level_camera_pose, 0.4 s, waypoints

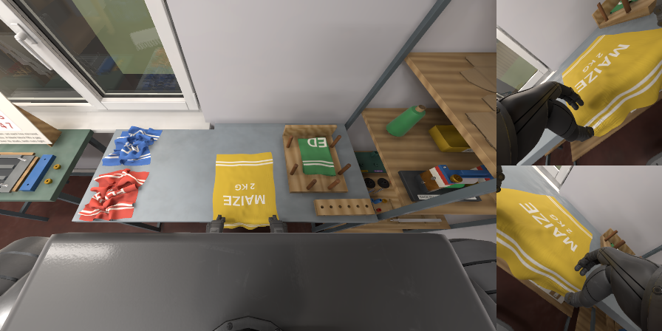R 100 732 96, 0 98 17, 0 -17 98, 41, tips 13 13 105, 20 66 105, 5 66 105, -8 34 56, -18 33 50. L -110 732 96, 0 99 17, 0 17 -99, 40, tips 13 -13 105, 20 -65 105, 5 -66 105, -8 -34 55, -18 -33 50. Base. Head 0 62. Camera 761, 0 88 47, 100 0 0
R525683274500598517500483598041t500500500i500500500m500500500r500500500l500500500 L472683274500599517500517401040t500500500i500500500m500500500r500500500l500500500 B500500500 E500500

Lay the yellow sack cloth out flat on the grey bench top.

R525679274500598518500482598041t500499500 L472679274500598518500518402040r500500499l501500499
